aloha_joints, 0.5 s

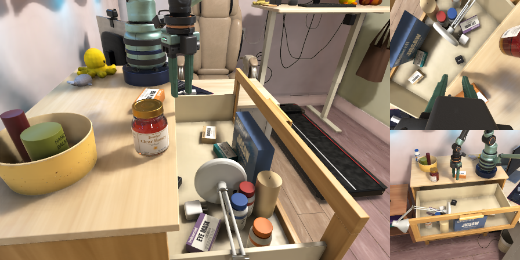R joints -22 14 134 33 -10, 281 112 342, -1 0 -100, 53 -85 0, 31. Camera 819 94 561, -84 8 -53, 9 100 1
[-0.380, 0.241, 2.341, 0.570, -0.177, 0.39]

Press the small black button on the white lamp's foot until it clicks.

[-0.480, 0.434, 2.232, 0.411, -0.451, 0.39]
